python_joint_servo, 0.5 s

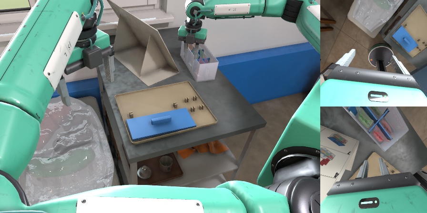R joints 97 47 -101 87 -85 87 -74, 648 -318 946, -5 -3 -100, -92 -39 6, 32. L joints 114 51 -91 104 -70 104 -125, 538 267 1159, 0 0 -100, 0 -100 0, 110. Torso joints 604. Base. Camera 127 510 1530, 46 -57 -68, -75 -66 5
right.servo_j([1.688, 0.818, -1.767, 1.514, -1.478, 1.520, -1.288])
right.gripper.move(0.032)
left.servo_j([1.995, 0.891, -1.580, 1.811, -1.230, 1.815, -2.181])
left.gripper.move(0.110)
torso.move(0.604)
base.move(0.000, 0.000, 0.000)

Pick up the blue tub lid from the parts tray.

right.servo_j([1.676, 0.699, -1.750, 1.671, -1.478, 1.479, -0.680])
left.servo_j([1.996, 0.891, -1.579, 1.810, -1.230, 1.816, -2.182])
